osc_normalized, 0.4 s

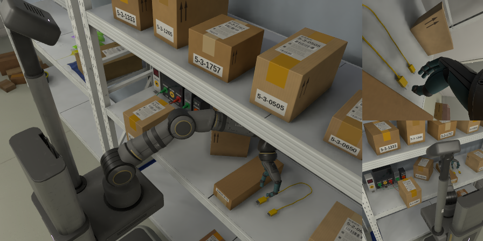R 458 -347 75, -30 8 -95, -23 -97 0, 31, tips 13 18 104, 20 61 105, 5 61 105. Base. Camera -236 -681 1029, 49 57 -66, 76 -65 0

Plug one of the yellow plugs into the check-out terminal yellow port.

[0.003, -0.015, -0.268, 0.000, 0.000, 0.000, 0.24, 0.000, 0.000, 0.000, 0.000, 0.000, 0.000, 0.000, 0.000, 0.000, 0.000, 0.000, 0.000]
